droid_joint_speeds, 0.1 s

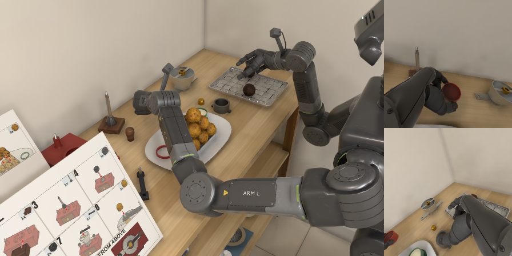R joints 41 15 -6 135 -2 -107 85, 531 -237 154, 70 40 -59, 50 -87 0, 51, tips 15 2 124, 15 92 125, 6 44 74, -10 40 66, -21 39 59. L joints 74 11 -49 66 39 -50 76, 740 -19 75, 22 -73 -64, -96 -29 -1, 30, tips 15 -13 125, 15 -74 126, 6 -44 66, -10 -40 59, -21 -40 53. Torso joints 185. Base. Camera 45 801 772, 44 -66 -61, -84 -54 -1

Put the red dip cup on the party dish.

[0.00, 0.00, 0.00, 0.00, 0.00, 0.00, 0.00, 0.47, 0.000, 0.000, 0.000, 0.000, 0.000, 0.000, 0.000, 0.000, 0.000, 0.000, 0.000, 0.000, 0.000, 0.000, 0.000, -0.40, 0.44, 0.15, 1.23, -0.68, -0.78, 0.95, 0.83, 0.000, 0.000, 0.000, 0.000, 0.000, 0.000, 0.000, 0.000, 0.000, 0.000, 0.000, 0.000, 0.000, 0.000, 0.000, 0.000, 0.000, 0.000, 0.00]
